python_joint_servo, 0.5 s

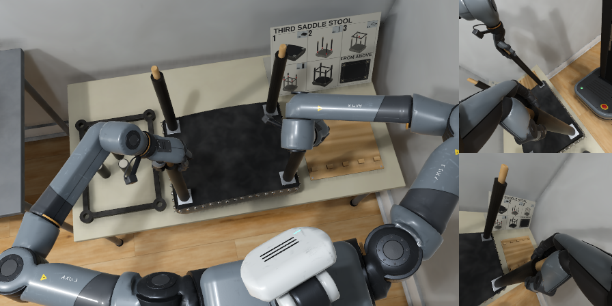R joints 86 70 -90 122 -112 92 -54, 443 -183 464, -7 7 -99, 56 -82 -10, 34, tips 17 22 124, 26 73 125, 6 72 125, -14 67 121. L joints 37 79 -46 108 -72 65 118, 439 185 462, 0 10 -99, 0 99 10, 34, tips 17 -20 124, 26 -69 125, 6 -73 124, -14 -65 121. Torso joints 686. Base. Camera 55 98 1550, 34 -6 -94, -19 -98 0
right.servo_j([1.501, 1.225, -1.564, 2.126, -1.960, 1.605, -0.938])
right.gripper.move(0.034)
right.move_thumb(0.017, 0.022, 0.124)
right.move_index(0.026, 0.073, 0.125)
right.move_middle(0.006, 0.072, 0.125)
right.move_ring(-0.014, 0.067, 0.121)
left.servo_j([0.639, 1.376, -0.797, 1.883, -1.250, 1.132, 2.054])
left.gripper.move(0.034)
left.move_thumb(0.017, -0.020, 0.124)
left.move_index(0.026, -0.069, 0.125)
left.move_middle(0.006, -0.073, 0.124)
left.move_ring(-0.014, -0.065, 0.121)
torso.move(0.686)
base.move(0.000, 0.000, 0.000)

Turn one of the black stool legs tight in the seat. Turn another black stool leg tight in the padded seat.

right.servo_j([1.501, 1.226, -1.564, 2.127, -1.960, 1.605, -0.939])
right.gripper.move(0.015)
right.move_thumb(0.020, 0.045, 0.117)
right.move_index(0.025, 0.059, 0.122)
right.move_middle(0.006, 0.064, 0.122)
right.move_ring(-0.014, 0.065, 0.121)
left.gripper.move(0.016)
left.move_thumb(0.018, -0.039, 0.120)
left.move_index(0.025, -0.060, 0.123)
left.move_middle(0.006, -0.066, 0.123)
left.move_ring(-0.014, -0.064, 0.121)
